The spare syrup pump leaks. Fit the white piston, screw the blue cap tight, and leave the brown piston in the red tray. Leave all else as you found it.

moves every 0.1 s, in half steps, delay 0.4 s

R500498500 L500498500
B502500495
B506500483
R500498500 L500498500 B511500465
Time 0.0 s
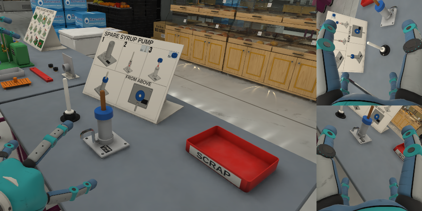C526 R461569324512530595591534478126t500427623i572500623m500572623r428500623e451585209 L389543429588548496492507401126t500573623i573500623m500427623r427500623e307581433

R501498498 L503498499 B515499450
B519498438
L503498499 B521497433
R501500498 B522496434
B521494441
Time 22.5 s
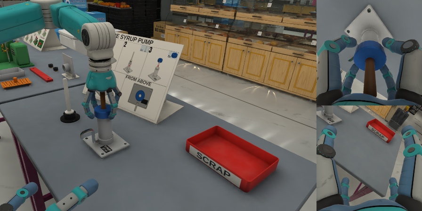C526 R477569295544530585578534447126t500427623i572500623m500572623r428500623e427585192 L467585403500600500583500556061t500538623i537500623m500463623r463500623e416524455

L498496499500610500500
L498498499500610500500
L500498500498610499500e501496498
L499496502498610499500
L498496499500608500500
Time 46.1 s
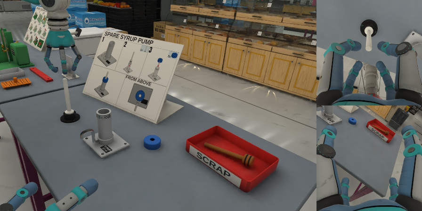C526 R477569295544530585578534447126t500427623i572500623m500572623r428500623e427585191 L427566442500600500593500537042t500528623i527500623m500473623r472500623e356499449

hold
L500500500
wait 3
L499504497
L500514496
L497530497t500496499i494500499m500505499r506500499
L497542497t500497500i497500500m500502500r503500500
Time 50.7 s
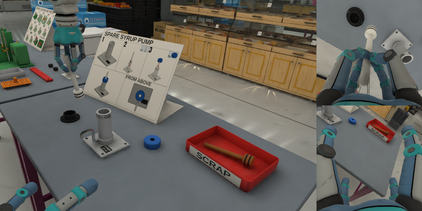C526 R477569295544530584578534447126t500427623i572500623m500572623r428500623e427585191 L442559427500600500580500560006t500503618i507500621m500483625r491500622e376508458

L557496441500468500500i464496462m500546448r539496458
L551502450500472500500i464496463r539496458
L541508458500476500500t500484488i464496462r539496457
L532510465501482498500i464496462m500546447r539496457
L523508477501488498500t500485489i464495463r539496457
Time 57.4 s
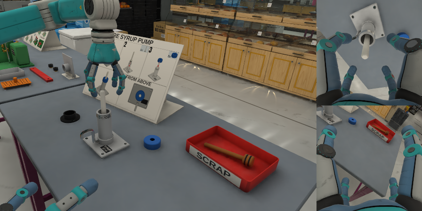C526 R477569295544530585578534447126t500427623i572500623m500572623r428500623e427585191 L470564405500600496540504592080t500547623i547500623m500453623r453500623e419524454

L577562497501468498500
L562578497501470498500
L546590499501472498500
L532596500501474498500
L520590499501478498500
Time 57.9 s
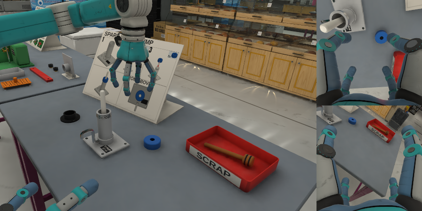C526 R477569295544530584578534447126t500427623i572500623m500572623r428500623e427585191 L493568404499600500513500599081t500547623i548500623m500453623r453500623e435530443

L509572499501484498500
L502550501501490498500
L498528499500494500500
L498510499
hold
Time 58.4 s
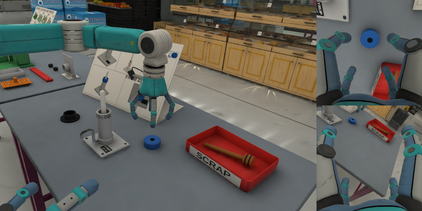C526 R477569295544530585578534447126t500427623i572500623m500572623r428500623e427585191 L503592404500600500490500599081t500547623i548500623m500453623r453500623e440541439

hold
hold
hold
hold
L497494501
hold
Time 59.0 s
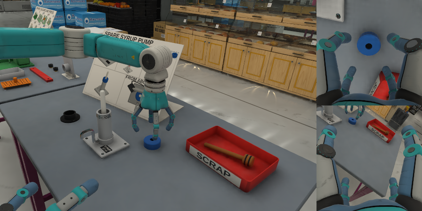C526 R477569295544530585578534447126t500427623i572500623m500572623r428500623e427585191 L503598404499600500486500599081t500547623i548500623m500453623r453500623e440543438

L498496499
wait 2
L498506499t500495500i495500500m500505500r505500500
L499516497
L499532497t500495500m500505500r505500500
L501540498t500495500i495500500m500505500r505500500
L500542500t500495500i495500500m500505500r505500500
L498536499t500499500i498500500m500501500r501500500
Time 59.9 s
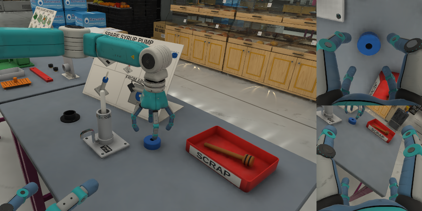C526 R477569295544530585578534447126t500427623i572500623m500572623r428500623e427585191 L503599404499600500486500599077t500545623i546500623m500455623r455500623e440544438

L498524499t500493499i489500498m500510499r511500498
L498510499t500499500i498500500m500502500r502500500
L500502500t500494499i491500499m500509499r509500499
Lt500502500i503500500m500498500r497500500
Li503500500r497500500
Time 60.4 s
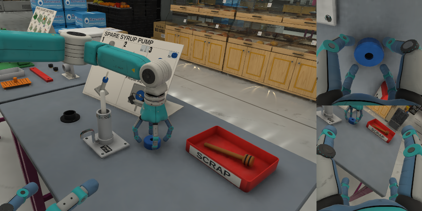C526 R477569295544530585578534447126t500427623i572500623m500572623r428500623e427585191 L503609403499600500486500599065t500539623i540500623m500460623r461500623e440549437

Lt500497501i496500501m500503501r503500501
Li496500500m500504500r504500500
Lt500495500i495500500r505500500
Lt500494500i495500500m500505500r505500500
Lt500498500i498500500m500501500r502500500
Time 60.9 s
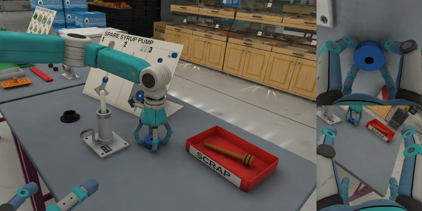C526 R477569295544530585578534447126t500427623i572500623m500572623r428500623e427585191 L504610403499600500486500599059t500537623i536500623m500464623r464500623e440549437

Lt500485494i479500492m500521492r521500492
Lt500472486i462500479m500538479r538500479
Lt500464478i454500466m500546467r546500466
Lt500466479i455500467m500545468r545500467
Li455500468r545500468
hold
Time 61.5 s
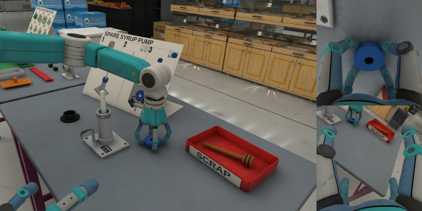C526 R477569295544530585578534447126t500427623i572500623m500572623r428500623e427585191 L504610403499600500486500599048t500530623i531500623m500469622r469500623e440549437

Lt500467480
hold
L498494499
L498486499
L498474499
L498454499
L498436499
L496420500e499456508
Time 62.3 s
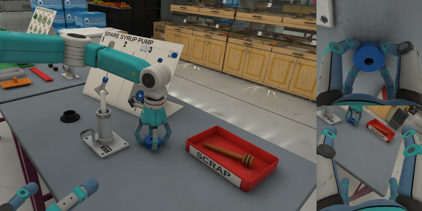C526 R477569295544530585578534447126t500427623i572500623m500572623r428500623e427585191 L504610403499600500486500599046t500529622i530500622m500470622r470500622e440549437

L493408501500498500500
L485404500
L477404499
L466404499
L458406498
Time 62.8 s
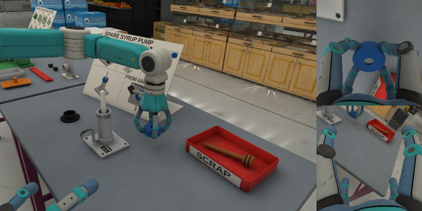C526 R477569295544530585578534447126t500427623i572500623m500572623r428500623e427585191 L503594404500600500486500599046t500529622i530500622m500470622r470500622e440539439

L447418498500498500500
L438434498
L429452499
L425468499
L422480500
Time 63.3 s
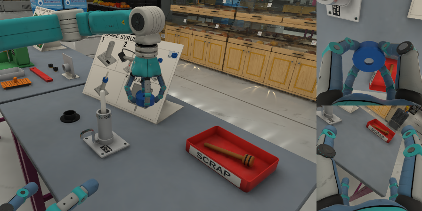C526 R477569295544530585578534447126t500427623i572500623m500572623r428500623e427585191 L495569403500600500485500599046t500529622i530500622m500470622r470500622e434528444

L426488500
L438500498499498502500
L455512499
L475524498
L489528500500500500500
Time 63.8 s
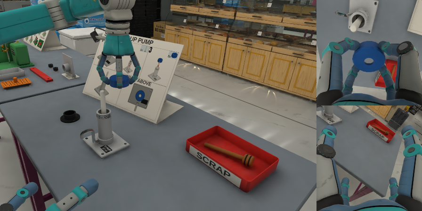C526 R477569295544530585578534447126t500427623i572500623m500572623r428500623e427585191 L475560403500600500484500599046t500529622i530500622m500470622r470500622e422523452

L496522500
L497514501
hold
L500500500
Li455499468r545499468
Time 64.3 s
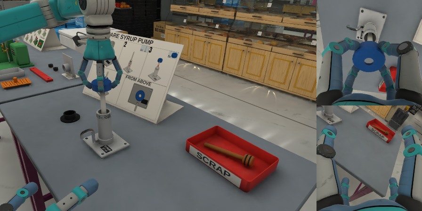C526 R477569295544530585578534447126t500427623i572500623m500572623r428500623e427585191 L467565403500600500483500599046t500529622i530500622m500470622r470500622e417524455

Li455499468r545499468
Li455499468r545499468
L498498499i455499468r545499468
L500502500i455499468r545499468
L499508502i455499468r545499468
L499516502i455498468r545498468
L499526502i455498468r545498468
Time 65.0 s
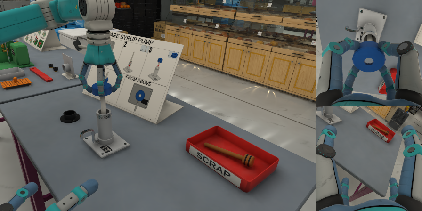C526 R477569295544530585578534447126t500427623i572500623m500572623r428500623e427585191 L467567403500600500483500599046t500529622i530500622m500470622r470500622e417524455

L500536500i455498468r545498468
L500542500i455498468r545498468
L498542499i455498469r545498468
L498530499i455498469r545498468
L498518499i455498469r545498468
